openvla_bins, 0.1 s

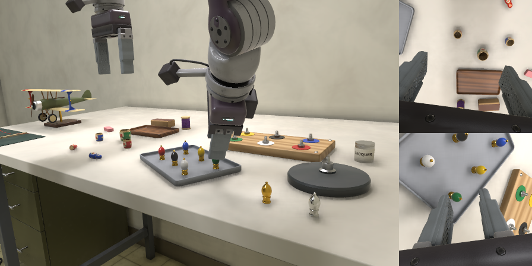R 30 17 543, -9 67 74, -1 -74 67, 36. L -197 -150 722, 4 98 21, -71 -12 70, 94. Camera 188, -4 -98 -21

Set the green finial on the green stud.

128 128 128 122 105 99 98 128 128 128 128 128 128 255
